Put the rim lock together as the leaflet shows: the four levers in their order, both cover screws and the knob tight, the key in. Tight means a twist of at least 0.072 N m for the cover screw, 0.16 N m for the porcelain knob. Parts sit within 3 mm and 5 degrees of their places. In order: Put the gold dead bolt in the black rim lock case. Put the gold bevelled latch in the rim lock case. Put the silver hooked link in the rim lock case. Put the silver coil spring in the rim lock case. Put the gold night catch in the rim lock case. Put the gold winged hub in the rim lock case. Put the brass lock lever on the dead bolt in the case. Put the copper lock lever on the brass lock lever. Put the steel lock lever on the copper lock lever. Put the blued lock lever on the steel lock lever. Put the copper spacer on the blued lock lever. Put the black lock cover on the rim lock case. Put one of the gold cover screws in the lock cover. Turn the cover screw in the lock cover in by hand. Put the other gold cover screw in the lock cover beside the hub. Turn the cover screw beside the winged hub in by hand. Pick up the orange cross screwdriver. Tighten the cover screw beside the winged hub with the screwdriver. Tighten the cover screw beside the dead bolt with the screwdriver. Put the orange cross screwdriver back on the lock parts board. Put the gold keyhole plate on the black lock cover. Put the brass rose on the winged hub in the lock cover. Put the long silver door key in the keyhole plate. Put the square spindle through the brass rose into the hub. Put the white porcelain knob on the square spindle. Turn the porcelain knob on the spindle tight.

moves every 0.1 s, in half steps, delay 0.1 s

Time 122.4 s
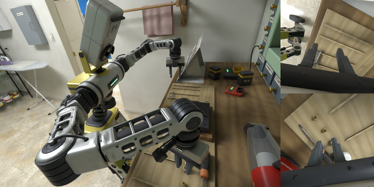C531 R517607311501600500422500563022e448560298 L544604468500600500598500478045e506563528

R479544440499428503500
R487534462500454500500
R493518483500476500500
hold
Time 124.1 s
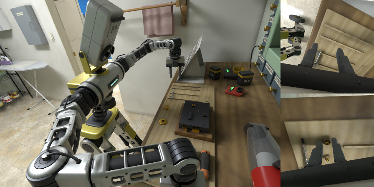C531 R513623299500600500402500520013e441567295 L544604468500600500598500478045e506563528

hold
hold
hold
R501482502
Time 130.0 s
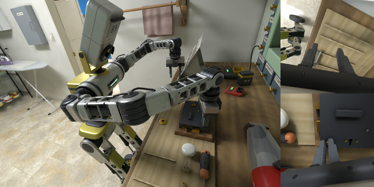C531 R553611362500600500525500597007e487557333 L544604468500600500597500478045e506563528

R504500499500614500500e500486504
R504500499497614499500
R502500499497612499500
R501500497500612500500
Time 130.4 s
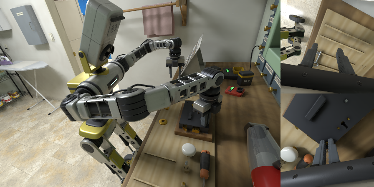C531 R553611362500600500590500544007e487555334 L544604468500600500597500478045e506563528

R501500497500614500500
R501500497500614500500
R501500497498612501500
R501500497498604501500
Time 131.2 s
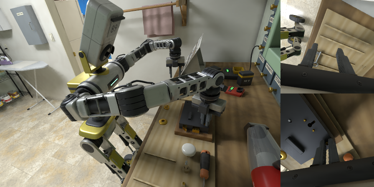C531 R553611362500600500570500429007e486552335 L544604468500600500598500478045e506563528

R499500498500452500515
R499500498500402500507
R500502500500386500500
R500500500500386500500
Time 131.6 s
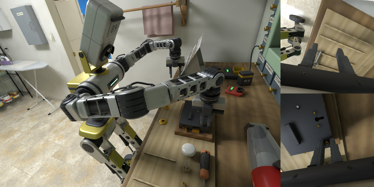C531 R553611362500600500591500458014e486553334 L544604467500600500597500478045e506563528

R501500502500384500500
R500500500500384500500
R500500500500386500500e500502500
R500500500500386500500
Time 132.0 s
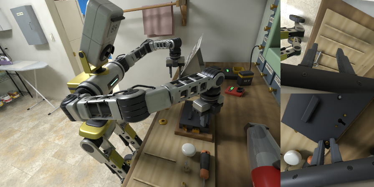C531 R553611362500600500586500551014e487556334 L544604468500600500597500478045e506563528

R501500502499384498500
R500500500500384500500
R500500500500386500500
R501500502500386500500
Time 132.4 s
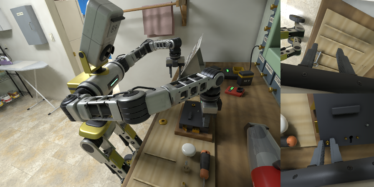C531 R553611362500600500516500599014e487557333 L544604468500600500598500478045e506563528

R500500500500384500500
R500500500500384500500
R500502500500386500500
R500500500500386500500
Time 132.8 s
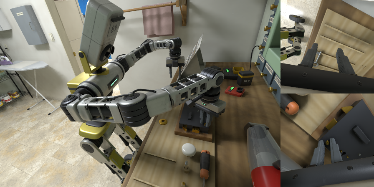C531 R553611362500600500435501576014e487559333 L544604468500600500597500478045e506563528

R500500500501384502500
R500500500500384500500
R500500500500386500500
R500500500500386500500
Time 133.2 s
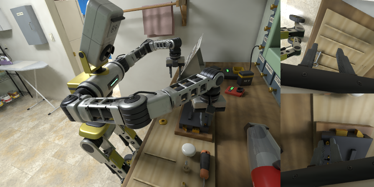C531 R553611362500600500400500499014e487560333 L544604468500600500597500478045e506563528

R500500500500384500500
R500500500500384500500
R500500500500386500500e500500500
R500500500500386500500
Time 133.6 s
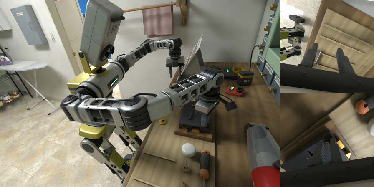C531 R553611362500600500436500423014e487562332 L544604468500600500597500478045e506563528

R500500500500384500500
R500500500500400500486
R500500500500482500500
R500500500498568501500
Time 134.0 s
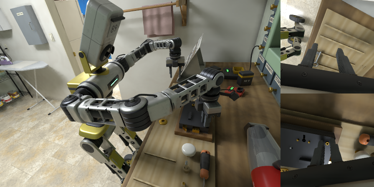C531 R553611362500600500502500400014e487562332 L544604468500600500597500478045e506563528

R500502500500608500500
R500502500500616500500
R500502500500616500500
R500502500500616500500e498490501
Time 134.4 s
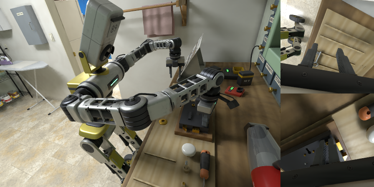C531 R553611362500600500432500427007e488562332 L544604468500600500597500478045e506563528

R500502500500616500500
R500502500500616500500
R501502502500616500500
R501502502500616500500
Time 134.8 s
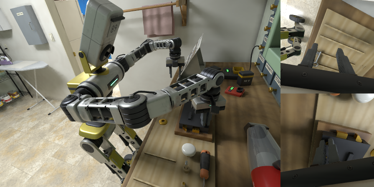C531 R553611362500600500400500506007e487560333 L544604468500600500597500478045e506563528

R501502502500616500500
R503502501499614498500
R503502501499614498500
R503500501499616498500
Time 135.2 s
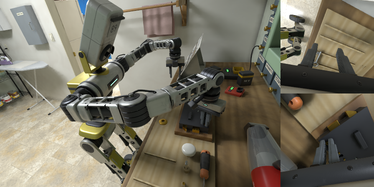C531 R553611362500600500440500580007e487559333 L544604468500600500597500478045e506563528

R502502499500616500500e500486504
R502502499500616500500
R502502499499616498500
R502500499499616498500
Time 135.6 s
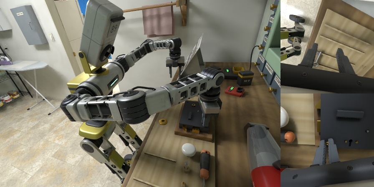C531 R553611362500600500523500597007e487557333 L544604468500600500598500478045e506563528

R502500499500616500500
R502502499500616500500
R502502499500616500500
R502502499498614501500
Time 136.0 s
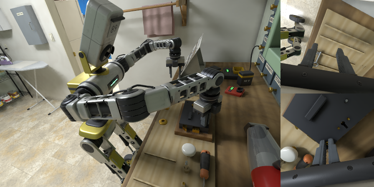C531 R553611362500600500590500545007e487555334 L544604468500600500598500478045e506563528

R501502497498614501500
R501502497500616500500
R501502497500616500500
R501502497500608500500
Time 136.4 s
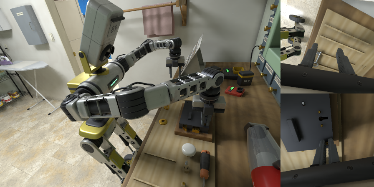C531 R553611362500600500592500460007e486554334 L544604468500600500598500478045e506563528

R501502497500568500500
R499500498500524500500
hold
hold
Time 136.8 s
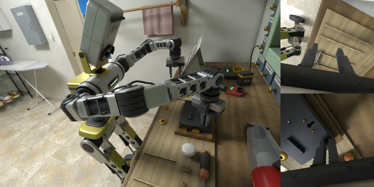C531 R553611362500600500568500427007e486552335 L544604468500600500597500478045e506563528

R499500498500452500514
R499500498498402501507
R499502498498386501500
R501500502500384500500
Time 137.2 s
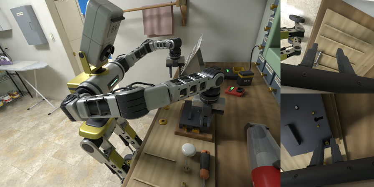C531 R553611361500600500594500465014e486553334 L544604467500600500597500478045e506563528

R501500502502384499500e501504497
R500500500500384500500
R500500500500384500500
R500500500500384500500
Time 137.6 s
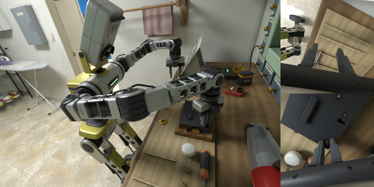C531 R553611362500600500587500550014e487555334 L544604467500600500597500478045e506563528

R500500500500384500500
R501500502500384500500
R500500500500386500500
R500500500500386500500
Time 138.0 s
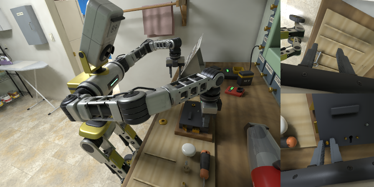C531 R553611362500600500517500598014e487557333 L544604468500600500597500478045e506563528

R500500500500384500500
R500500500500384500500
R500500500500384500500
R500500500500384500500
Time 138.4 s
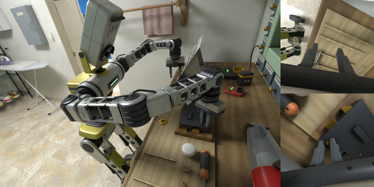C531 R553611362500600500436500577014e487559333 L544604468500600500598500478045e506563528

R500500500500384500500
R500500500501384502500
R500502500501386502500
R500502500500386500500
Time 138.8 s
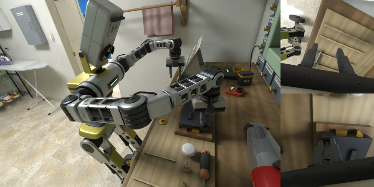C531 R553611362500600500401500511014e487560333 L544604468500600500598500478045e506563528

R500500500500384500500e497498499
R500498500500384500500
R500498500500384500500
R500500500500384500500
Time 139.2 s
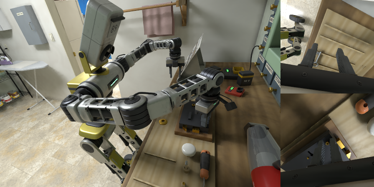C531 R553611362500600500436500423014e487561332 L544604468500600500598500478045e506563528

R500502500500384500500
R500500500500400500486
R500500500500482500500
R500500500500568500500
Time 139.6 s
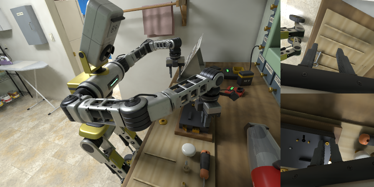C531 R553611362500600500504500400014e487562332 L544604468500600500597500478045e506563528

R500500500500608500500
R500500500500616500500
R500500500500616500500
R500500500500616500500
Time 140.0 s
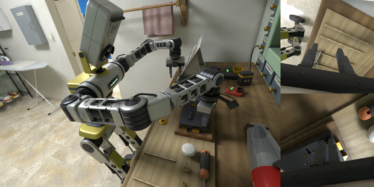C531 R553611362500600500432500427007e487562332 L544604468500600500597500478045e506563528

R500500500500616500500e499486503
R500500500500616500500
R500500500500616500500
R502500499500614500500
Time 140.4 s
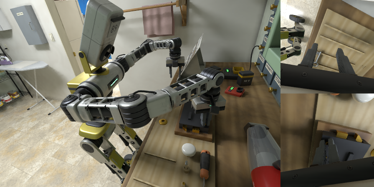C531 R553611362500600500400500506007e487560333 L544604468500600500597500478045e506563528

R502500499500614500500
R502500499499616498500
R502500499499616498500
R502500499500616500500
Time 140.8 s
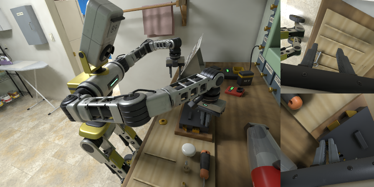C531 R553611362500600500440500580007e487559333 L544604468500600500597500478045e506563528

R502500499500616500500
R502500499500616500500
R502500499499616498500
R502500499497616499500
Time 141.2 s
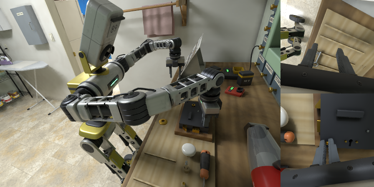C531 R553611362500600500523500597007e487558333 L544604468500600500597500478045e506563528

R502500499500616500500
R502500499500616500500e500488504
R502500499500614500500
R502500499500614500500
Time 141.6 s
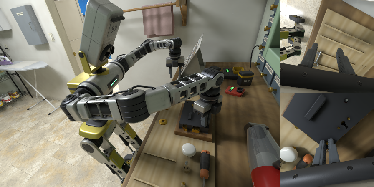C531 R553611362500600500589500545007e487556334 L544604468500600500597500478045e506563528

R502500499500616500500
R502500499498616501500
R502500499498616501500
R502500499500608500500
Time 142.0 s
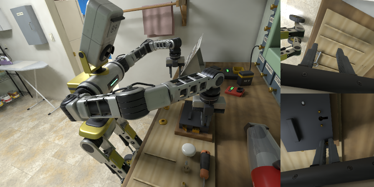C531 R553611362500600500592500460007e487554334 L544604468500600500597500478045e506563528

R502500499499568498500
hold
R500500500500504500500
hold
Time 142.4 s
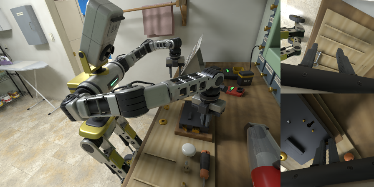C531 R553611362500600500568500427007e486553335 L544604468500600500597500478045e506563528

hold
R500500500500450500514
R500500500500402500507
R500502500500386500500
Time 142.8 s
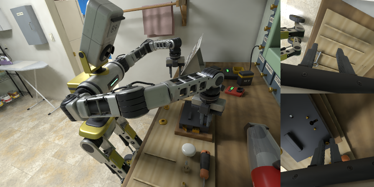C531 R553611362500600500584500446021e486553335 L544604468500600500598500478045e506563528

R500502500500384500500e499504498
R500500500500384500500
R500500500500384500500
R499500498500384500500
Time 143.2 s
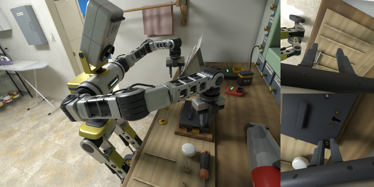C531 R553611362500600500595500530014e487555334 L544604468500600500598500478045e506564528

R500500500500384500500
R500500500500384500500
R500500500500384500500
R500500500500384500500
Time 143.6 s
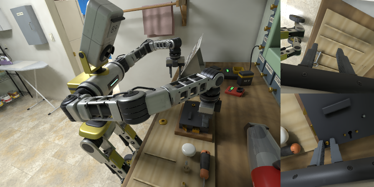C531 R553611362500600500538500592014e487557333 L544604468500600500598500478045e506564528

R500500500500384500500
R500500500500384500500
R500500500500386500500
R500500500500386500500
